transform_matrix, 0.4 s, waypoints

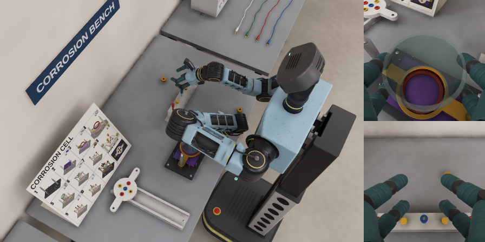R 554 -75 1047, 76 7 -64, 9 -100 0, 38, tips 19 -27 131, 19 27 131, -19 27 131, -19 -27 131. L 352 124 981, 68 46 -57, 57 -82 1, 74, tips 19 45 131, 19 -45 131, -19 -45 131, -19 45 131. Base. Camera 49 750 2329, 25 -43 -87, -84 -54 3
right matrix: 0.639 0.093 0.763 0.554 0.063 -0.996 0.069 -0.075 0.766 0.004 -0.642 1.047; gripper: 0.038; thumb: 0.019 -0.027 0.131; index: 0.019 0.027 0.131; middle: -0.019 0.027 0.131; ring: -0.019 -0.027 0.131
left matrix: 0.461 0.569 0.681 0.352 0.332 -0.822 0.463 0.124 0.823 0.012 -0.568 0.981; gripper: 0.074; thumb: 0.019 0.045 0.131; index: 0.019 -0.045 0.131; middle: -0.019 -0.045 0.131; ring: -0.019 0.045 0.131
base: 0.000 0.000 0.000

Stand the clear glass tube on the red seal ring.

right matrix: 0.639 0.094 0.763 0.554 0.064 -0.996 0.069 -0.075 0.767 0.004 -0.642 1.047; gripper: 0.037
left matrix: 0.466 0.575 0.672 0.349 0.337 -0.818 0.467 0.125 0.818 0.009 -0.575 0.976; gripper: 0.059; thumb: 0.019 0.019 0.128; index: 0.019 -0.005 0.124; middle: -0.019 -0.004 0.123; ring: -0.019 0.006 0.124
